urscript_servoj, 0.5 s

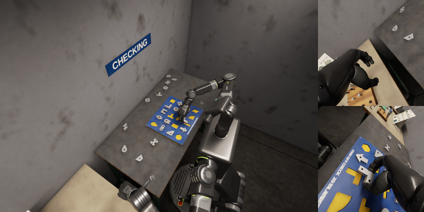R joints 78 91 -95 130 107 -49 -52, 272 -267 913, 1 0 -100, 19 98 0, 34, tips 15 21 124, 24 70 125, 6 70 125, -10 43 56, -22 42 51. L joints 115 105 -94 126 89 -72 13, 330 419 1068, 0 0 -100, -98 18 0, 44, tips 15 -17 124, 24 -76 125, 7 -76 125, -10 -40 66, -21 -39 59. Torso joints 311. Base. Camera 67 555 2050, 30 -58 -76, -90 -43 -3
servoj([1.3657, 1.5814, -1.6607, 2.2763, 1.8647, -0.8497, -0.9056]) # right
rq_move(163) # right
set_thumb([0.015, 0.021, 0.124]) # right
set_index([0.024, 0.070, 0.125]) # right
set_middle([0.006, 0.070, 0.125]) # right
set_ring([-0.010, 0.043, 0.056]) # right
set_little([-0.022, 0.042, 0.051]) # right
servoj([2.0142, 1.8265, -1.6473, 2.2027, 1.5470, -1.2634, 0.2188]) # left
rq_move(139) # left
set_thumb([0.015, -0.017, 0.124]) # left
set_index([0.024, -0.076, 0.125]) # left
set_middle([0.007, -0.076, 0.125]) # left
set_ring([-0.010, -0.040, 0.066]) # left
set_little([-0.021, -0.039, 0.059]) # left
set_torso([0.311])
set_base([0.000, 0.000, 0.0000])

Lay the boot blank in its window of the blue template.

servoj([1.3063, 1.6201, -1.6986, 2.2962, 1.8738, -0.8281, -1.0336]) # right
rq_move(204) # right
set_thumb([0.017, 0.046, 0.117]) # right
set_index([0.023, 0.057, 0.122]) # right
set_middle([0.006, 0.059, 0.121]) # right
set_ring([-0.011, 0.043, 0.056]) # right
rq_move(140) # left
set_base([0.000, 0.000, 0.0002])
